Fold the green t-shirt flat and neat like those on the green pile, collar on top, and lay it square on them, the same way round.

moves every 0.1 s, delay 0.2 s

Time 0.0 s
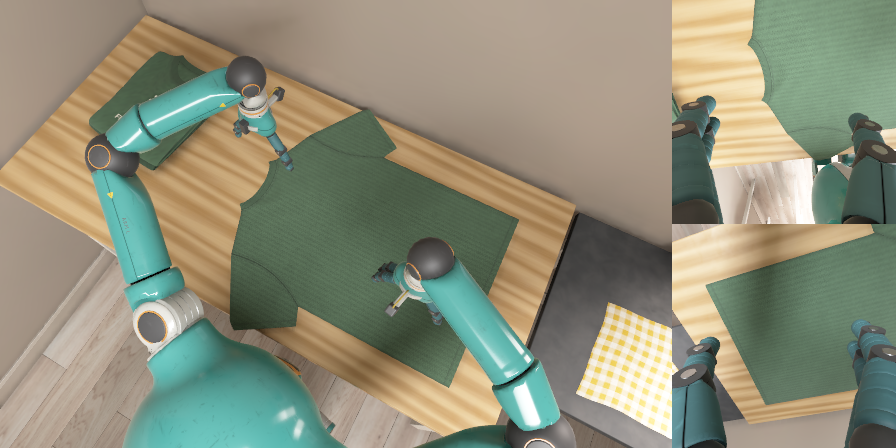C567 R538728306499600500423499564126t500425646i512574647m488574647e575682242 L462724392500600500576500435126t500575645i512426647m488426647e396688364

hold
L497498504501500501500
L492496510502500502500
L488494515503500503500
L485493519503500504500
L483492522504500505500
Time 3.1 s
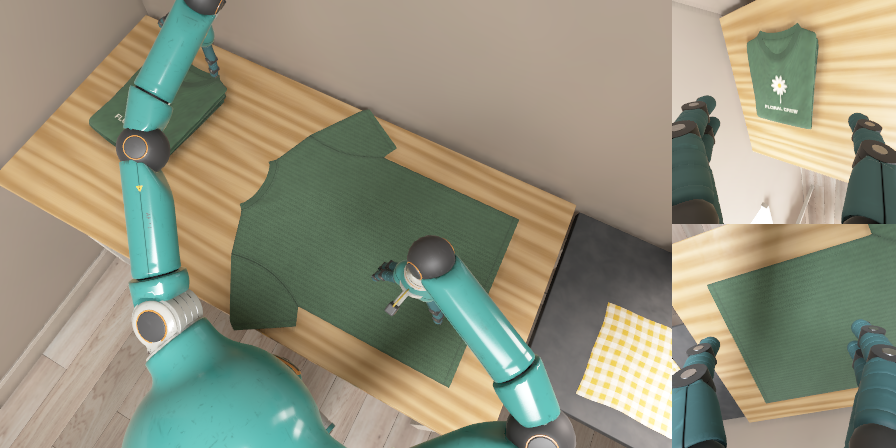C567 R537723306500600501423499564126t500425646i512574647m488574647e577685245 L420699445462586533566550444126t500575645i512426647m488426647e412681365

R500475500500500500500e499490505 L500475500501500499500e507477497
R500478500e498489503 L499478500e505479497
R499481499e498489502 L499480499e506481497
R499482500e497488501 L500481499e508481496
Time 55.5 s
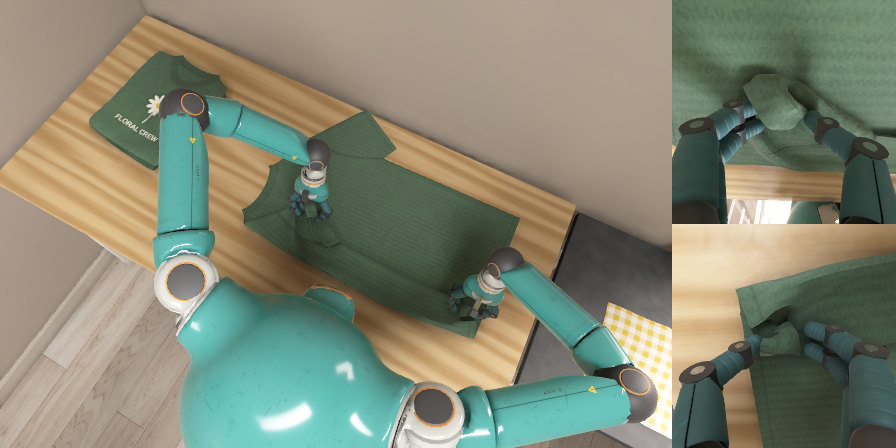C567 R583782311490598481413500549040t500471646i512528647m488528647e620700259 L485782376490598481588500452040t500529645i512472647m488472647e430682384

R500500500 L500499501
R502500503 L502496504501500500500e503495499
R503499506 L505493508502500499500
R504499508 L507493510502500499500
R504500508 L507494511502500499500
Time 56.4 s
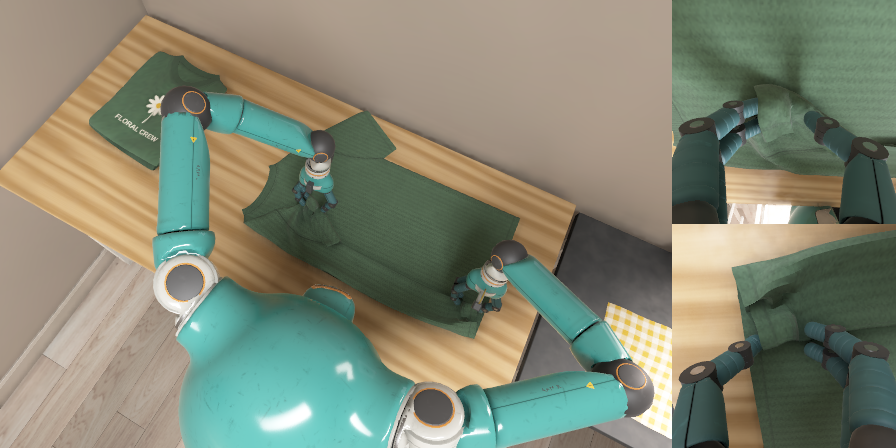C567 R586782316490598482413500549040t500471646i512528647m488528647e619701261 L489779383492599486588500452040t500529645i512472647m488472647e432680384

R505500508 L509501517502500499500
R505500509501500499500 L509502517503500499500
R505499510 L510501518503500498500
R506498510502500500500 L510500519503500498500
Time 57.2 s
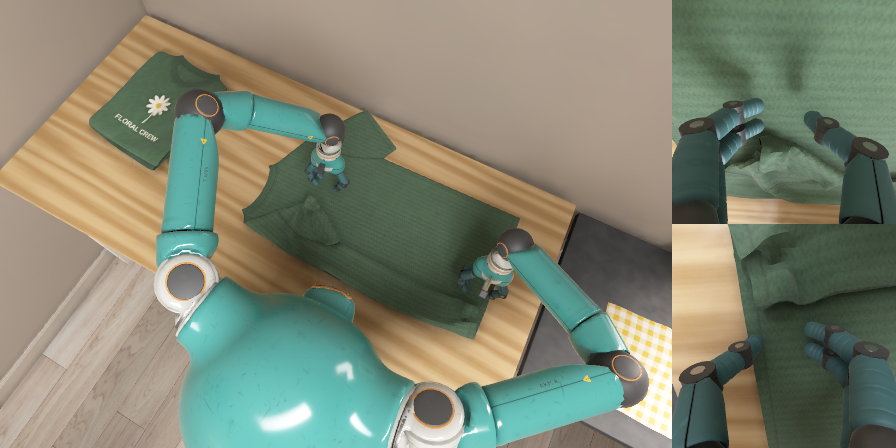C567 R591780325492599486413500549040t500471646i512528647m488528647e618701265 L498779399497600495588500452040t500529645i512472647m488472647e437683384

R508487516502500499500 L507490518505500497500
R509483517502500499500 L507485516505500497500
R509484515501500499500 L505484514505500498500
R509481516502500499500 L506481513504500498500
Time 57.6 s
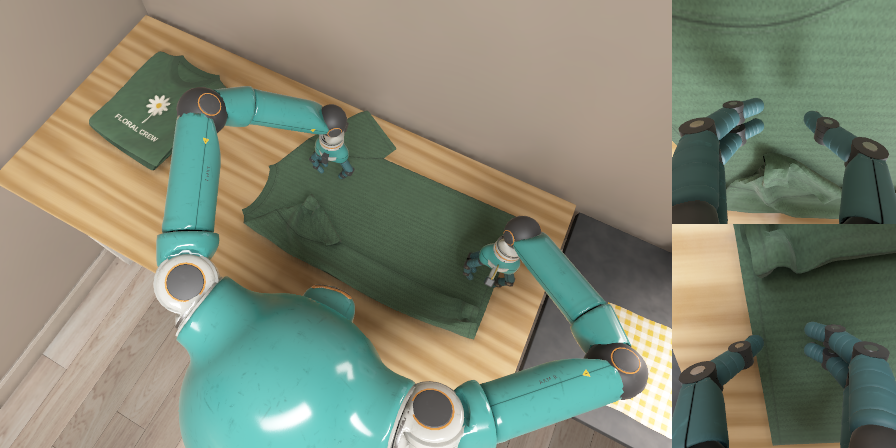C567 R595775332493599489413500549040t500471646i512528647m488528647e617699268 L501775407502600502588500452040t500529645i512472647m488472647e438681384

R509480516502500499500 L506479513504500498500
R509480516 L505480513504500498500
R509480517501500499500 L505480513504500498500
R508481516502500499500 L505482512504500498500
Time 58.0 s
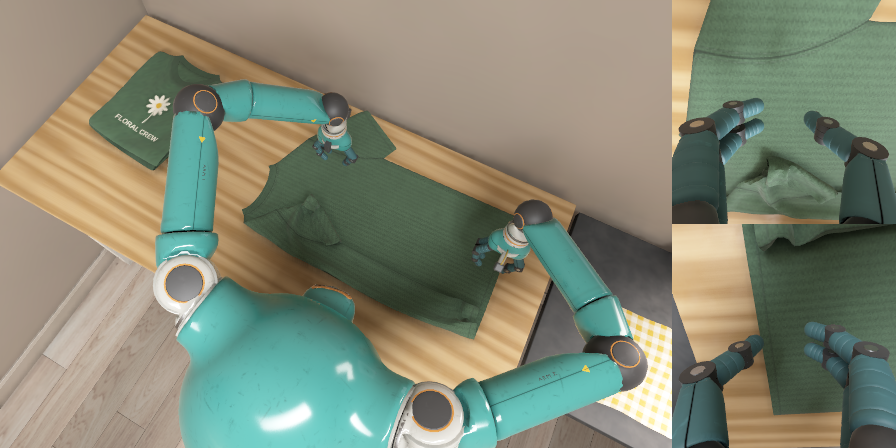C567 R599767338494599491413500549040t500471646i512528647m488528647e616696272 L504767413505600508588500452040t500529645i512472647m488472647e437677383

R505488509 L503488507
L501496502
R500500500
hold
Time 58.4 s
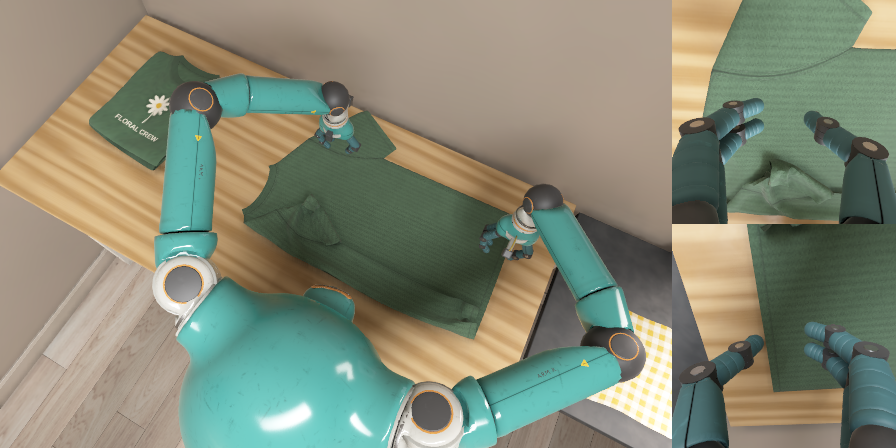C567 R601762343495600492413500549040t500471646i512528647m488528647e616695274 L505762416506599512588500452040t500529645i512472647m488472647e437675383

R500500501500499499500
R502500503500496499500 L502500503501501499500
R503501505500493500500 L504501506503501499500
R504501507500491501500 L505501509503501499500
R505502508501489500500t500501500i500499500m500499500 L505501510503502499500t500501500i500499500
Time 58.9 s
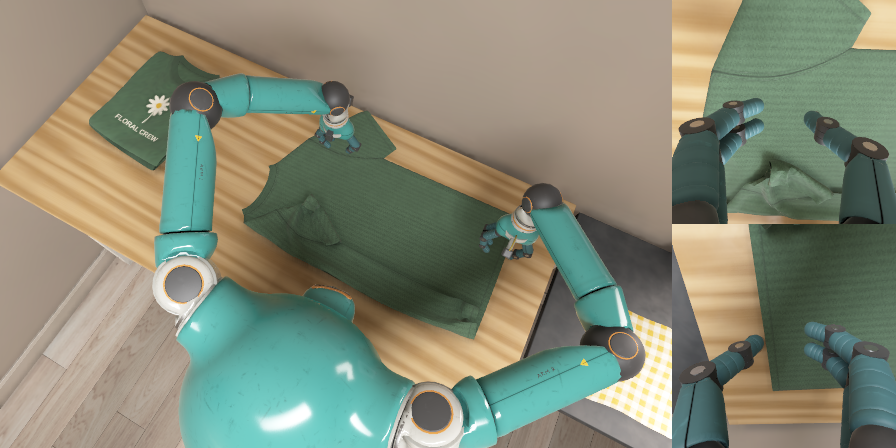C567 R602761344496600492411500545040t500471646i512528647m488528647e615695275 L506761417507599513587500451040t500529645i512472647m488472647e437676383

R506502508501488500500 L506501511504502499500
R506501509501487500500 L507501512504502499500
R506501510501485500500 L508501513504502499500
R507502511501484500500e496499510 L508501513505502499500m500499500
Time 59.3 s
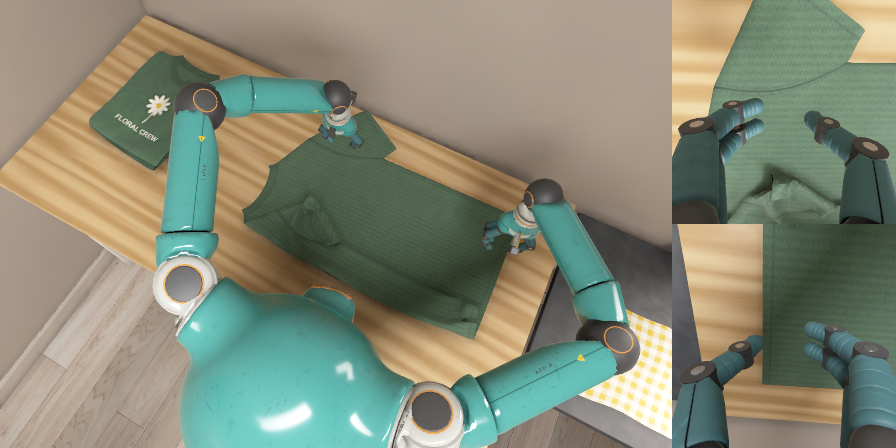C567 R604762347497600493405499530039t500471646i512527647m488528647e614696278 L508762421509598518586501449041t500529646i512472647m488472647e439677383

R507503512501484500500 L508502514505502498500
R507502512501483500500 L508502515505502498500
R507503512501482501500 L509503516505502498500
R508503513501482501500t500501500i500499500m500499500 L510503516505502498500t500501500i500499500
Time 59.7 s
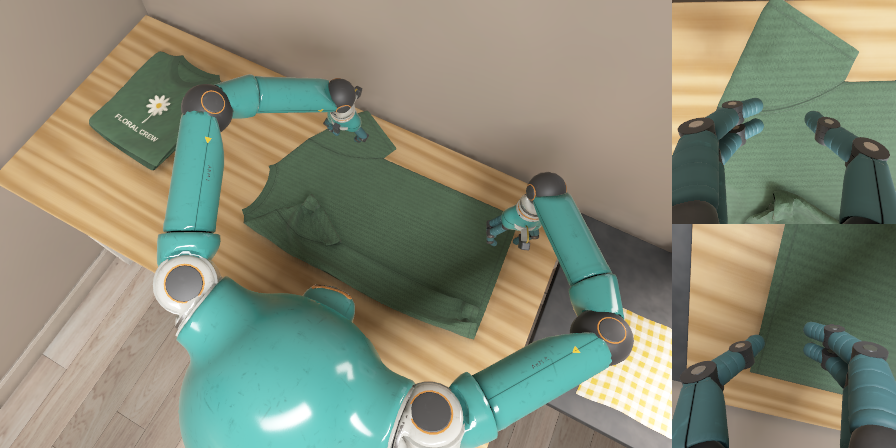C567 R607763352498600494400499506038t500472646i512527647m488527647e612697282 L512763428512596524585503447041t500530646i512472647m488471647e442679383

R509504513501482500500 L509503516506503498500
R508504513501481500500 L510503516506503498500
R508505512501481500500 L510504516506503498500
R508506512501481500500 L510505516506503498500m500499500e511505500
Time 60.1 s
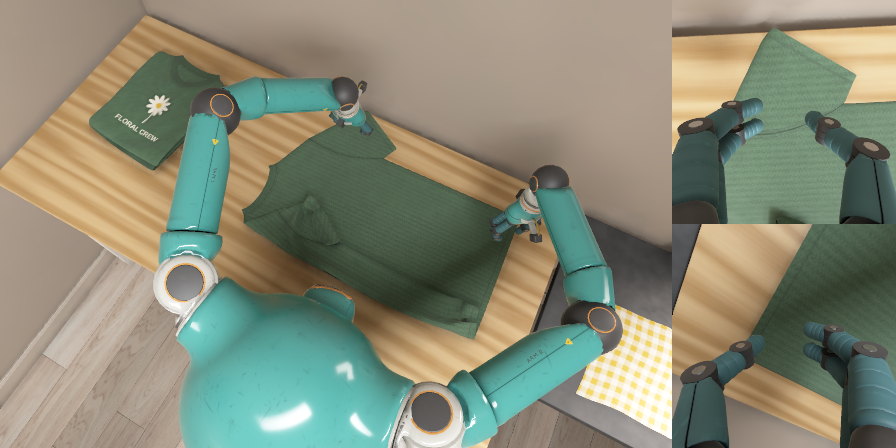C567 R610765357499600495402498479037t500472646i512527647m488527647e610699287 L516764435516594531582505444042t500530646i512471647m488471647e446682384

R508506512501481500500 L509505516506502498500
R508507512501481500500 L509505516505502498500
R507507511501482500500 L509507515505502499500
R507508510501483500500t500501500i500499500 L508508514505502499500t500501500i500499500
